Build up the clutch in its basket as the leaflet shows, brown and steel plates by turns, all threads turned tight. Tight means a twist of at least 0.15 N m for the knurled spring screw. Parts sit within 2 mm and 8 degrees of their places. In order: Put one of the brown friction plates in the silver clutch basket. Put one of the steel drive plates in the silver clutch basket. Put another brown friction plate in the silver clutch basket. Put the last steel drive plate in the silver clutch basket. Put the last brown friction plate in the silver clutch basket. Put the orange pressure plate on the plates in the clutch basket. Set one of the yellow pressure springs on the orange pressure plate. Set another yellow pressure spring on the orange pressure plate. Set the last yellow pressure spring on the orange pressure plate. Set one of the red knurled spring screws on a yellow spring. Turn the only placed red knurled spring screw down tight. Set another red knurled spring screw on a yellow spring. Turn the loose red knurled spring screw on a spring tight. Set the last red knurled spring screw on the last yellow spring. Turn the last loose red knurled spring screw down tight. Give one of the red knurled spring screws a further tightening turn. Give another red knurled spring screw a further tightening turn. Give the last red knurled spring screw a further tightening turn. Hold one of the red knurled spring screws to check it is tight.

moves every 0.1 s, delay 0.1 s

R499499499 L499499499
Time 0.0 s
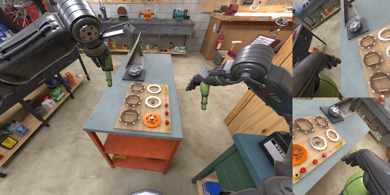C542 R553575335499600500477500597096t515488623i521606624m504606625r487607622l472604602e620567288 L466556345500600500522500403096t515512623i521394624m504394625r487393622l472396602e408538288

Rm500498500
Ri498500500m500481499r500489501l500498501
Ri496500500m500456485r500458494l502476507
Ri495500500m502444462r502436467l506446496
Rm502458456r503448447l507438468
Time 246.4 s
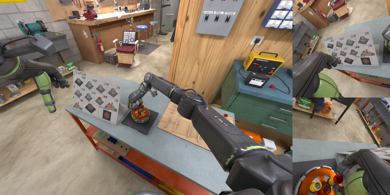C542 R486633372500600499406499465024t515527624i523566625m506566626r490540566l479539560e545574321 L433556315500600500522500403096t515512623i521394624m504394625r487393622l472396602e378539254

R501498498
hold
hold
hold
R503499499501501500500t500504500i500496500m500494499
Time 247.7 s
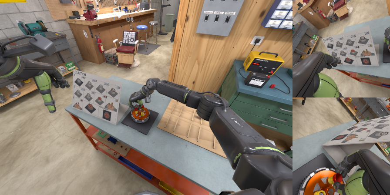C542 R486633372501600500402501521015t514533624i524563625m506562625r490540564l478539558e565576320 L433555315500600500522500403096t515512623i521394624m504394625r487393622l472396602e378539254

R499497497500535502500t503518494i498489497m500490496r500500497l501501497e512493500
R499497497500535501500
R498497497499535501500i499490497r500500497
R498497497499537501500r500500497l500500498
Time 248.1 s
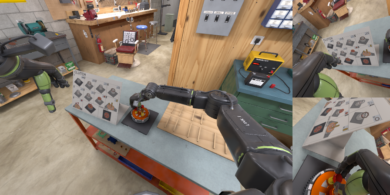C542 R487633371501600500426500567014t514533624i524562625m506561625r490540561l479540555e571573320 L433555315500600500522500403096t515512623i521394624m504394625r487393622l472396602e378539254

R497498496499542501500
R497498497499546500500r500501497l500500498
R497498497499549500500e463508502
R497498497499551500500
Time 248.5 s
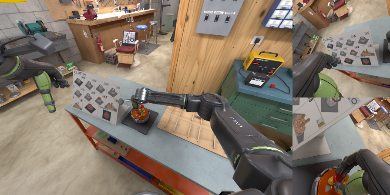C542 R486633371500600500480500598014t513533624i524562625m506561625r490540558l479540553e565576320 L433555315500600500522500403096t515512623i521394624m504394625r487393622l472396602e378539254

R497498498499553500500t505518494r499501499l500501499
R497498499499553500500e443503495
R498498499499553499500
R498499499499549499500t506519493r500502499l500501499e439493489
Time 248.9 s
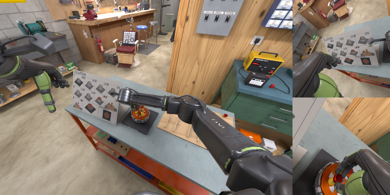C542 R486633372500600501554500584014t513532624i524561625m506561625r490541557l478541551e545579320 L433555315500600500522500403096t515512623i521394624m504394625r487393622l472396602e378539255

R499499499499540500500e448487490
R499498499499527500500
R499498499499514500500
Rt507518494
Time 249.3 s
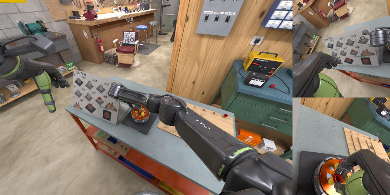C542 R486633372501600500588499547014t513533624i524561625m506562625r490543556l478542551e526576316 L433555315500600500522500403096t515512623i521394624m504394625r487393622l472396602e378539255

hold
hold
R499498498500494501500t505511497i499495499m500494498
R499498498500486501500t501502500i500499500m500499500e518499508
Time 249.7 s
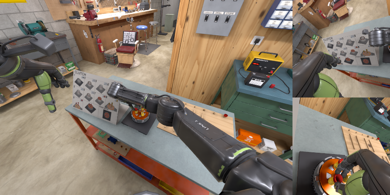C542 R486632372501600500589499546014t513533624i524562625m506562625r490543556l478542551e524575315 L433555315500600500522500403096t515512623i521394624m504394625r487393622l472396602e378539255

R498498499500471501500t499498500i500501500m500502500
R498498498499458500500t499496500i500503500m500504500
R499499497499450500500
R500499497500446500500i500503500e554494509
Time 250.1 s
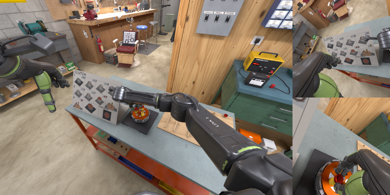C542 R485632372501600500557499582020t513530624i524564626m506566626r490543556l478542551e538575319 L433555315500600500522500403096t515512623i521394624m504394625r487393622l472396602e378539255

R501499496500444500500m500499499
R502498496500444500500
R502498497500447501500e542492499
R502499498500450501500
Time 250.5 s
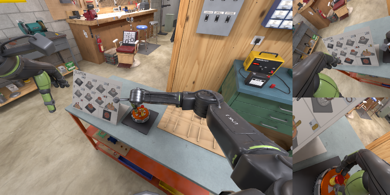C542 R486633371501600500479500598023t513528624i524566626m506567626r490543556l478542551e560573322 L433555315500600500522500403096t515512623i521394624m504394625r487393622l472396602e378539255

R501499499500455501500e519487500
R502499501500462500500
R502498502501467500500
R502499501501468500500t501500500r500498502l500499502
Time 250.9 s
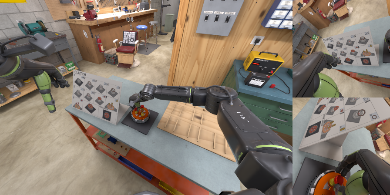C542 R486633371501600500426501567023t513528624i524566626m506566625r490543556l478542551e569568321 L433555315500600500522500403096t515512623i521394624m504394625r487393622l472396602e378539255

R502499501500468500500t502499500r500499504l500499503
R502499500500468500500r500497504l501497504
R501500499500467500500r500497504l501498505
R501499500500467500500r500499505l501499504
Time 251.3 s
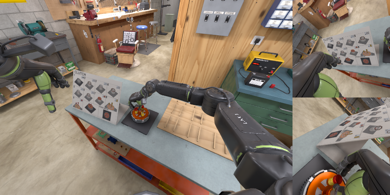C542 R486633372500600500403500525023t514528624i524566626m506566625r490541560l478539554e568571321 L433555315500600500522500403096t515512623i521394624m504394625r487393622l472396602e378539255

R501499499500468500500l500500503e466514500
R501500499500468500500r500501503l500500503
R502502498500469499500r500500502
R501499498501479500500r500500502
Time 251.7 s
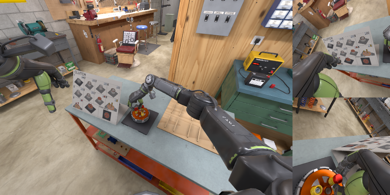C542 R486632372500600499403499478024t514527624i524566626m506566625r490540564l478539559e555576321 L433555315500600500522500403096t515512623i521394624m504394625r487393622l472396602e378539254

hold
hold
hold
hold
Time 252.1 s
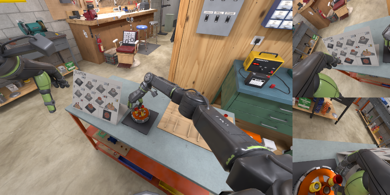C542 R486632372499600500406499465024t514527624i524566626m506566625r490540566l478539559e547574321 L433555315500600500522500403096t515512623i521394624m504394625r487393622l472396602e378539254

hold
R502499499500501500500t501504500i499494500m500495500
R502499499500502500500
R502499499500506500500i500494500m500495500
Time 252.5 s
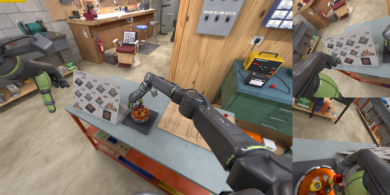C542 R486632372500600500406500466020t515529624i524564626m506564625r490540566l478539559e547574321 L433555315500600500522500403096t515512623i521394624m504394625r487393622l472396602e378539254

R502499499500512500500t500503501i500499500m500501500
R503499500500524500500t500505499i499496499m500497499
R502498499501535500500t501513496i498492497m500493497r500500497l501501498
R501498498501539501500t502518493i498488495m499489495
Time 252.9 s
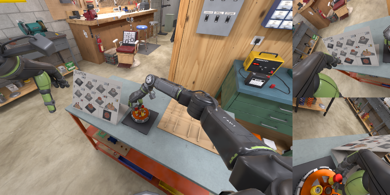C542 R487633372501600500400501492016t515532624i524562626m506563626r490540566l478539559e556576321 L433555315500600500522500403096t515512623i521394624m504394625r487393622l472396602e378539255

R500497498500538502500r500500497l501501497e529492499
R500497498500536502500t503516494i498489496r500500497
R499496498500535501500m500491496r500500497l500500498e512494499
R499496497500535501500r500500497l500500498e504498500
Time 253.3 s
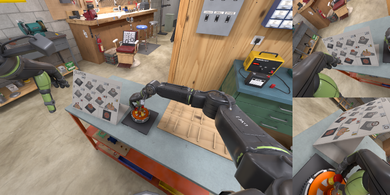C542 R486633371500600500411500546014t514533623i524561625m506562625r490540562l479540556e569574320 L433555315500600500522500403096t515512623i521394624m504394625r487393622l472396602e378539254

R499497497499535501500r500500497l500500498
R498497497499538501500
R497497496500542500500r500501497l500501498
R497497496500546500500
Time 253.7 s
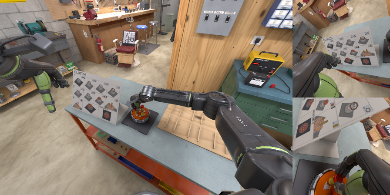C542 R486633371500600500448500585014t514533623i524561625m506562625r490540559l479540554e570574320 L433555315500600500522500403096t515512623i521394624m504394625r487393622l472396602e378539254

R497497497499549500500e463506502
R497497498499551500500t504516495r499501499l500501498
R497497498499552500500
R498497498499553500500e444504495
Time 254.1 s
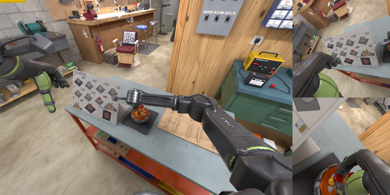C542 R486634371500600500518500598014t514532623i524561625m506562625r490541557l478541552e556578320 L433555315500600500522500403096t515512623i521394624m504394625r487393622l472396602e378539254

R498497499499553500500t505517494r500502499
R498498499499549499500e439493489
R499498498499540499500e447486489
R499497498499528500500
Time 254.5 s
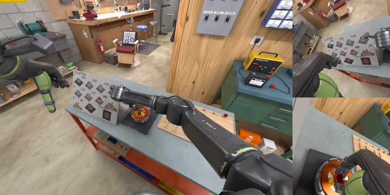C542 R486633372500600500579499561014t514532623i524561625m506562625r490543556l478542551e534578317 L433555315500600500522500403096t515512623i521394624m504394625r487393622l472396602e378539255

R499497498499514500500
hold
hold
R499497498500494500500t504514496i498491497m500492497e505497503
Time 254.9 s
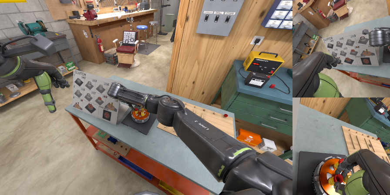C542 R486633372501600500589499546014t514532623i524561625m506562625r490543556l478542551e524576315 L433556315500600500522500403096t515512623i521394624m504394625r487393622l472396602e378539255

R499497498500486501500t502506499i499496499m500497499
R498497498500472501500t500499500i500501500m500501500
R498497498500458501500t499497500i500502500m500503500
R498497497500449500500t500497500i500503500e553495512
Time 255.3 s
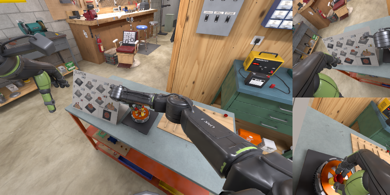C542 R486633372500600501572499570017t514532624i524563626m506564626r490543556l478542551e532576318 L433555315500600500522500403096t515512623i521394624m504394625r487393622l472396602e378539255

R500498497500445500500i500502500m500501499
R501499496500444500500t500499500
R501499496500444500500e548493501
R501499497500447500500m500499500e540491499
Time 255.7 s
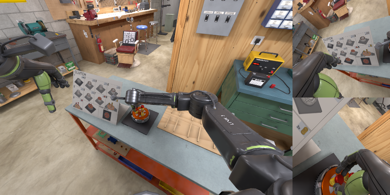C542 R486633371500600500499500600022t514529624i524565626m506567625r490543556l478542551e555574321 L433555315500600500522500403096t515512623i521394624m504394625r487393622l472396602e378539254

R502499499500451500500m500498500e529490499
R502499499500455500500e519488500
R502498500500462501500m500498499
R502498501500467501500m500498499
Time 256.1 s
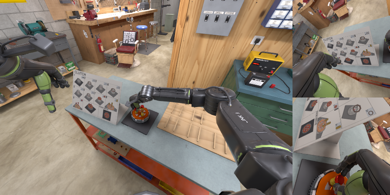C542 R486633371501600500434501575021t514529624i524565626m506566625r490543556l478542551e568569321 L433555315500600500522500403096t515512623i521394624m504394625r487393622l472396602e378539255

R502499501501469500500
R502498502501468500500
R502499501500468500500m500501500
R501500500500467500500
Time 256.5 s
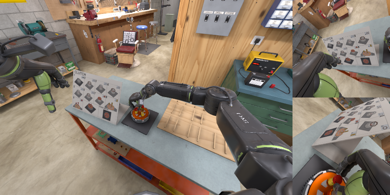C542 R486633372500600500407500537021t514529624i524565626m506564624r490543556l478542551e569569321 L433555315500600500522500403096t515512623i521394624m504394625r487393622l472396602e378539255

R501500499501467499500e474516499
R501500499501467499500i500501500r500499502l500499501
R502501498500468500500
R501500498499469500500t500499501m500500501r500500503l500500503
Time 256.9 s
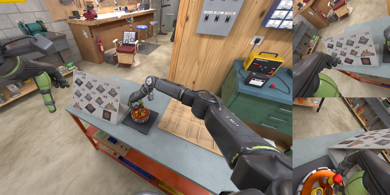C542 R486633372500600500401500489022t514529624i524565626m506566625r490543557l478541551e559575321 L433556315500600500522500403096t515512623i521394624m504394625r487393622l472396602e378539254

R501499498500479500500m500501501r500499504l501499503
Rt501499501l501498504
Rt501500500l501498504
Rr500500502l500499504
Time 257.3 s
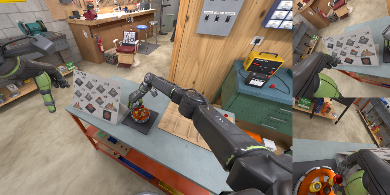C542 R486633372499600500406499465023t514528625i524566626m506566625r490541561l478539555e547574321 L433556315500600500522500403096t515512623i521394624m504394625r487393622l472396602e378539254

Rr500500502l500500503
Rr500500502
Rt500505500i500494500m500495500r500499504l501500502
R502499499500501500500l501500501
R502498499500504500500t500505500i500494500m500494500
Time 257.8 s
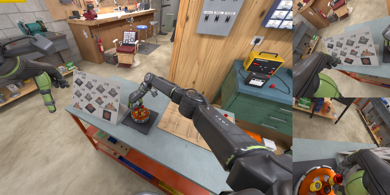C542 R486633372500600500406500466022t515529625i524565626m506566626r490541564l478539559e546574321 L433556315500600500522500403096t515512623i521394624m504394625r487393622l472396602e378539254

R502498499500508500500t500500499i500499500
R502499499501517500500t501508498i499495498m500496498r500500499l500500499
R502499500501529500500t502516495i498491497m500493496r500500497l500500497
R502498499500538501500t503522493i498489496m500491495
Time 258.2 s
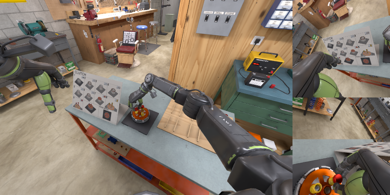C542 R486633372500600500402500478016t515531624i524562626m506562626r490540566l479539560e553575321 L433556315500600500522500403096t515512623i521394624m504394625r487393622l472396602e378539254

R501497499500539501500t502520493r500500497l501500497
R500497498500537501500i498488496r500500497l501501497
R499496498500536502500m499490496
R499496497500535502500r500500497l500501498
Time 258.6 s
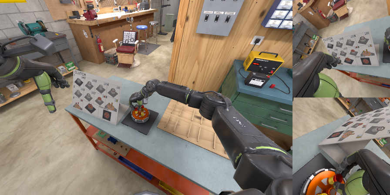C542 R486633371501600500406501533014t514533624i524561626m507562625r490540562l479539556e568575320 L433556315500600500522500403096t515512623i521394624m504394625r487393622l472396602e378539254

R498496497500534501500
R498497497500535500500t504518493r500501497l500500498
R498497497500540501500
R497497497499545501500i498489496r500501498l500501498
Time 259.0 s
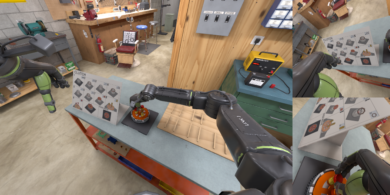C542 R486634371501600500434500575014t513533624i524561626m506562625r490541559l479540554e570573320 L433556315500600500522500403096t515512623i521394624m504394625r487393622l472396602e378539254

R497497497499549501500e466508503
R497497497499552500500t505519494r499501498
R497497498499553500500
R497497498499553500500e446504497
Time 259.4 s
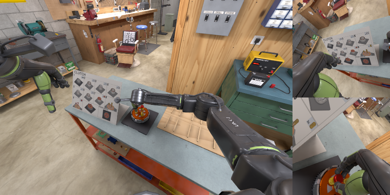C542 R486634371500600500499500600014t513533624i524561626m506562625r490542557l478541552e558577320 L433555315500600500522500403096t515512623i521394624m504394625r487393622l472396602e378539254

R498497499499552499500
R498498499499552499500
R499498498499545500500e444491489
R499498498499534500500
